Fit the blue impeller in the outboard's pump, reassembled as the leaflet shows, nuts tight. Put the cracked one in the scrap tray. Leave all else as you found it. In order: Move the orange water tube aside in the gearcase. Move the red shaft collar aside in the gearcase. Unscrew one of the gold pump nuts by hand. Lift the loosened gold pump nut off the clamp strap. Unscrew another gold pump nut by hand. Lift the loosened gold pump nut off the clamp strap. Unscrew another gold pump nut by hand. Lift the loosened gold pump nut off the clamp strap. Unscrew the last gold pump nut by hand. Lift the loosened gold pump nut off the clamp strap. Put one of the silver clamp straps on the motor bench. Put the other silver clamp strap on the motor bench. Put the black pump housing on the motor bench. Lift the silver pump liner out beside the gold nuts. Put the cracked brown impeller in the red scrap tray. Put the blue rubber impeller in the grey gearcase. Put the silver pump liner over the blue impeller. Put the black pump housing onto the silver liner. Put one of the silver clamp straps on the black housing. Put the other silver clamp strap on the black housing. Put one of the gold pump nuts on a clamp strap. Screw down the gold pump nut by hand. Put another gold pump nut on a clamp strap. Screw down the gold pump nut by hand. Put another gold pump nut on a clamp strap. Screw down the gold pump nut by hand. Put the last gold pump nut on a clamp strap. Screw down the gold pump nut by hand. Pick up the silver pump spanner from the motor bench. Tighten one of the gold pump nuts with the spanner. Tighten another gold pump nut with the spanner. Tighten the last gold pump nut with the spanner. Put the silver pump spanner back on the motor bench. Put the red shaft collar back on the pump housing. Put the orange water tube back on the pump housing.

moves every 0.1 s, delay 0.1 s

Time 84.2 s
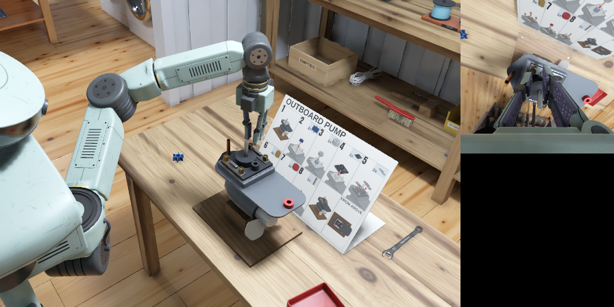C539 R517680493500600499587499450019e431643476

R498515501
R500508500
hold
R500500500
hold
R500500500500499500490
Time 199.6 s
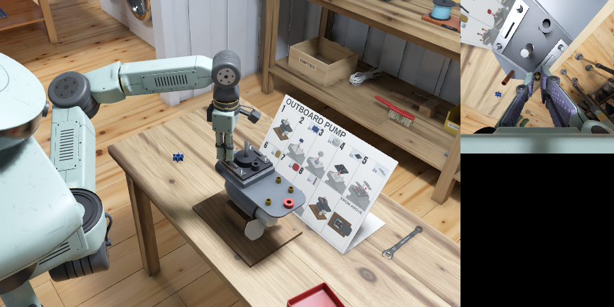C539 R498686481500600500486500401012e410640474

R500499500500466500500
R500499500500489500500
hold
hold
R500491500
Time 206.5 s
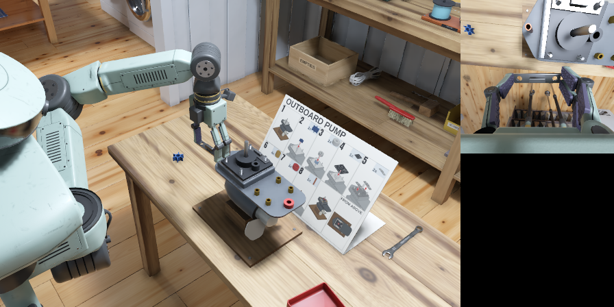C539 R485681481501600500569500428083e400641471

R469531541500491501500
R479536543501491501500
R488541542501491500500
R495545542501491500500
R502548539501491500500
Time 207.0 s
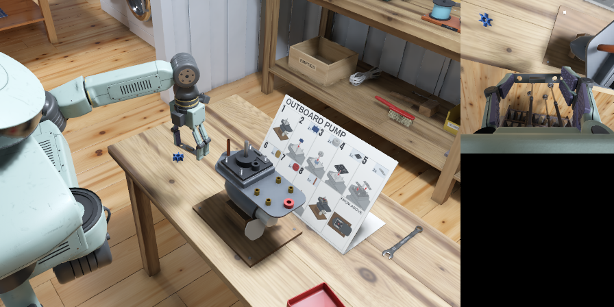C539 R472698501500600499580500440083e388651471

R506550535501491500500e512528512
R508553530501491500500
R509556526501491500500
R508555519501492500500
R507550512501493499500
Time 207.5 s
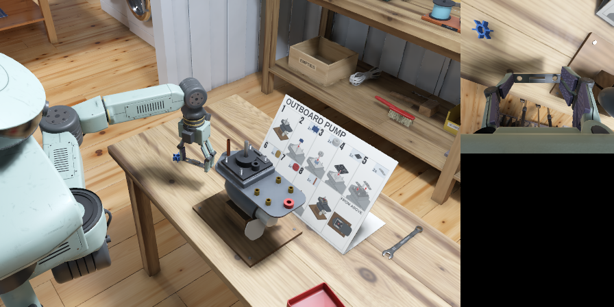C539 R475729520499600499590500456083e395666477

R505542506502494499500
R503534503501496500500
R502523500
R501514500
R500506500
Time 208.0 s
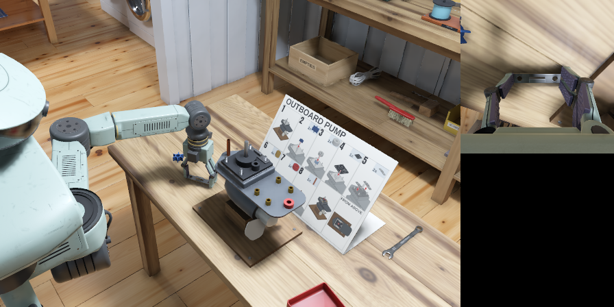C539 R476748523500600500593500463084e398676479

R500501500
hold
hold
R500501500500500500510
hold
hold
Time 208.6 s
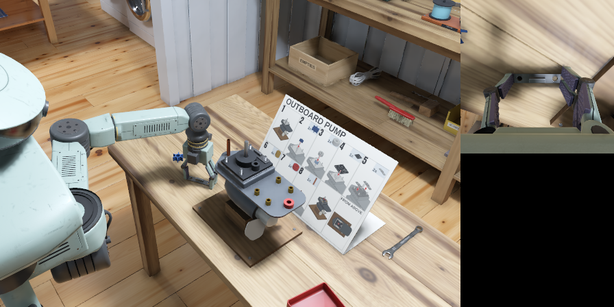C539 R476749523500600500593500463085e397677479

hold
hold
hold
R500490500
R500480500
R501471500500501500500
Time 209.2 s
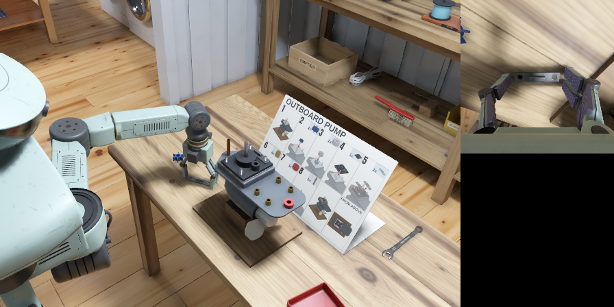C539 R476746523500600500593500463094e397676479

R501465499500503500500
R505455499500506500500
R508449499500508500500
R514445497500508500500
R518445495499508500500
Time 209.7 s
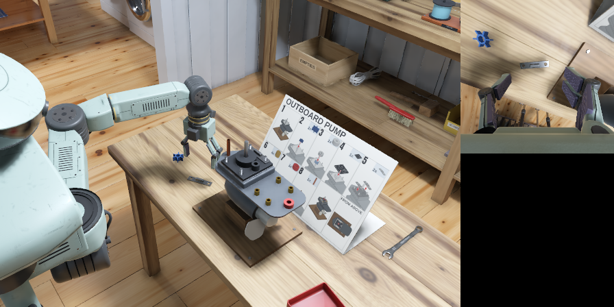C539 R479723522500600501589500454094e399665479

R523446493499509500500
R527448490500509501500
R531451486500509501500
R534453482500509500500
R536457478500509500500
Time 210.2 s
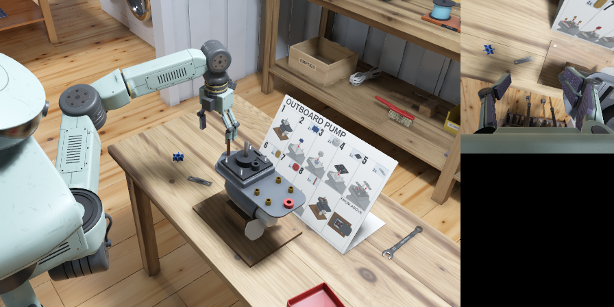C539 R491697518500600500581500441094e411651478

R536462473500509500500
R537469468500509500500
R536476463500508500500
R532486461500508500500e524495497
R526498462500507500500
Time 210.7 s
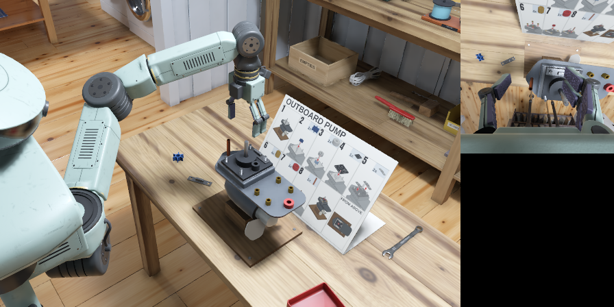C539 R513676500500600500569500427094e429642476

R518511470500506500500
R510521479500505500500
R505527489
R501528497499501499500
R500523500
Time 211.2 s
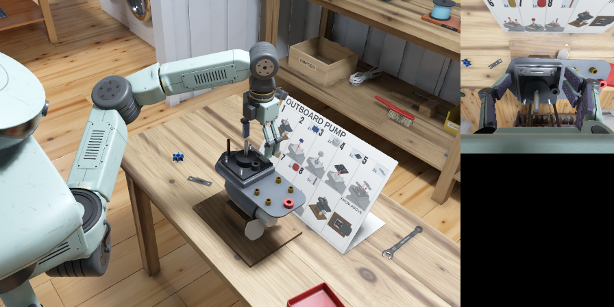C539 R520684488499600501562501422094e433644477

R500517501
R500508500
R500502500500500500482
hold
hold
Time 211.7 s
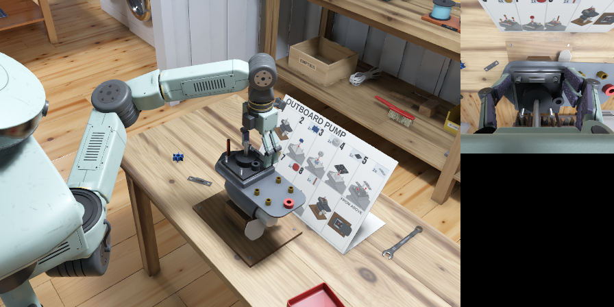C539 R520691488500600500562500421094e432648478

R500500500
hold
hold
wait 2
R500491500
R500482500
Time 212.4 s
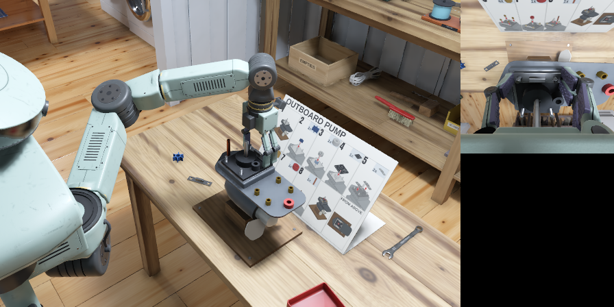C539 R520691488500600500562500421084e432648478

R500476501
R499478504
R497483512500498500500
R494488522500496500500
R488493534500495500500
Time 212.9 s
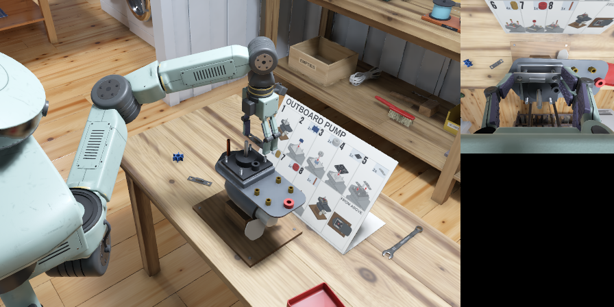C539 R519681490500600500563500422084e433643476

R482499542500494500500
R474507545500493500500
R466514544501492500500
R460521536501492500500
R455527528501491500500
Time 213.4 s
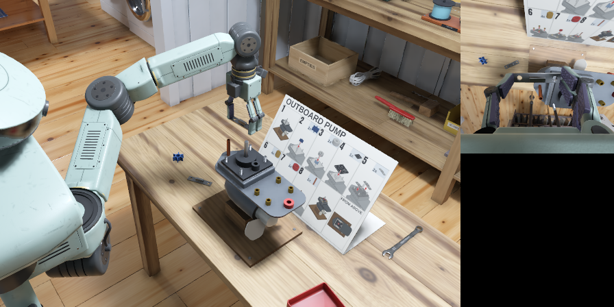C539 R508682512500600499571499430084e428645477

R455533518500492500500
R456536509500492501500
R457541502500492501500
R460542497500492500500
R463546493500492500500
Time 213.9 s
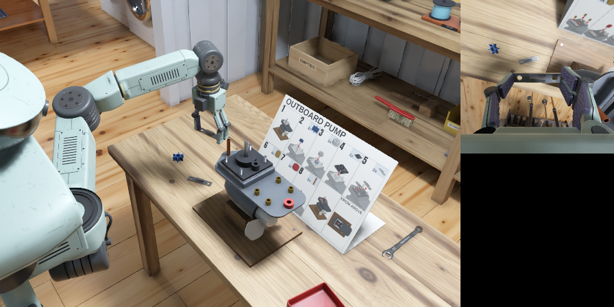C539 R486698520500600501581500441084e405654478

R467549491499492500500
R472551490499492500500
R477553490500492500500
R484550492500493500500e483528496
R490546495500494500500e490526498
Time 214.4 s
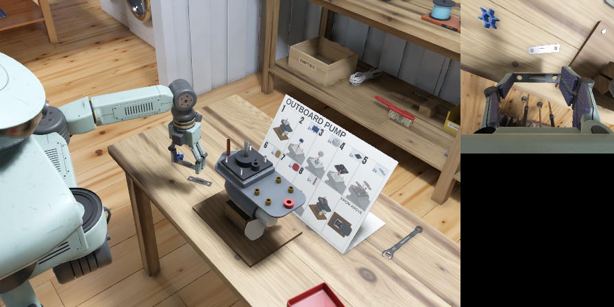C539 R467728515500600500589500455084e386666474

R495539497500495500500
R497531498500496500500
R499520499
R500513500
hold
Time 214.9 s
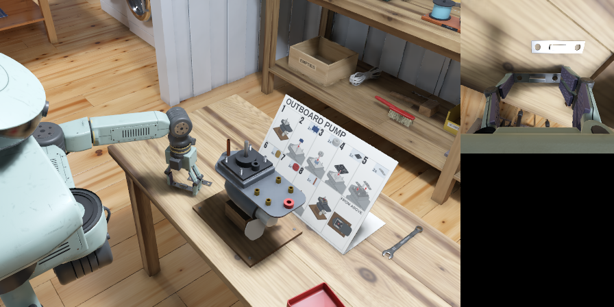C539 R464747514500600500593500463084e383676473

hold
R500501500500500500510
R500501500500500500509
hold
hold
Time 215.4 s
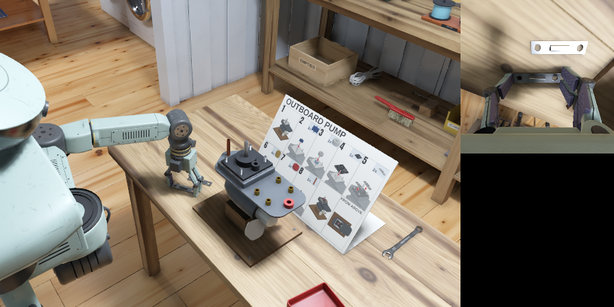C539 R464749514500600500593500463088e383677473

hold
hold
R500490500
R500479500
R501468500500496500500
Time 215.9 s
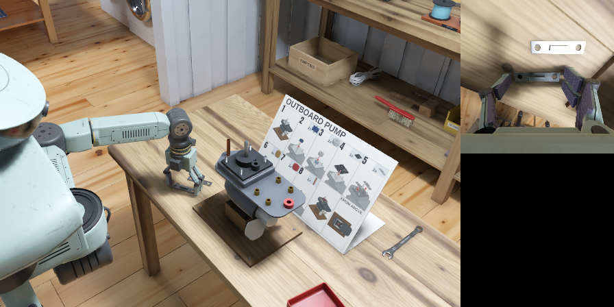C539 R464746514500600500593500463093e383676473

R502461500500491500479
R506452500500487500500
R510446499499484500500
R518441497499482500500
R523443495500481500500
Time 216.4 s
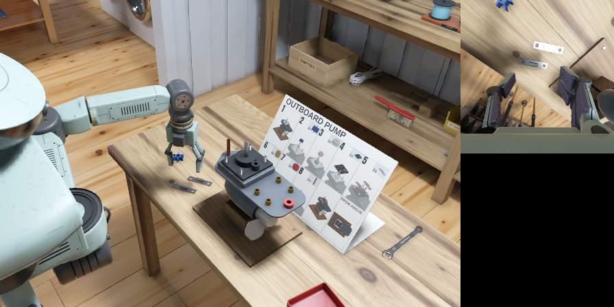C539 R467721514500600500599500484075e385664473

R530444492500480500500
R534448488499480500500
R538454484499481501500
R542457480500481501500
R543464474500481500500
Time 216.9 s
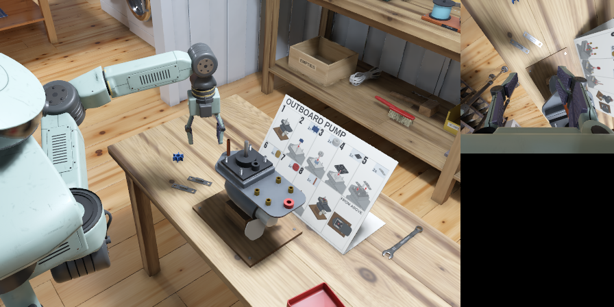C539 R485692507500600500598500521072e400646474

R544469467500481500500e535480498
R541477462500482500500e533493502
R538485460500482499500e530498502
R529497464500485499500e521497500
R521505469500488500500e516503502
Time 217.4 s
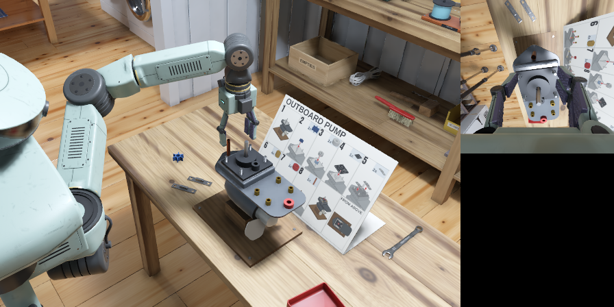C539 R507680488500600500585500553072e419638474

R511515482499492500500e508515507
R504521492499496500500e502517508
R501520498
R500515499500499499473
R500509501
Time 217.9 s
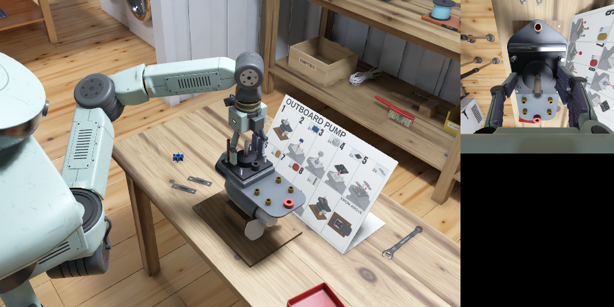C539 R512688481500600500579500561072e423643476

R499503501500500500500
R500500500
hold
hold
hold
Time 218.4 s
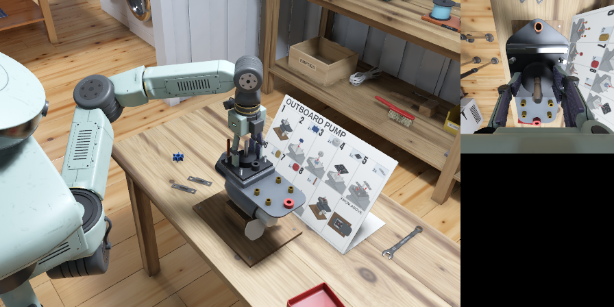C539 R511689481500600500579500562056e423644477

hold
R500490500
R500479500
R500470500
R500467500
R500466500
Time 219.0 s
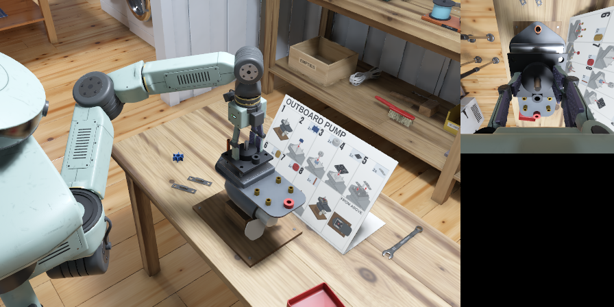C539 R512682481500600500579500562056e424640475

R500467500
R499472504
R497477510
R493487522
R489496534
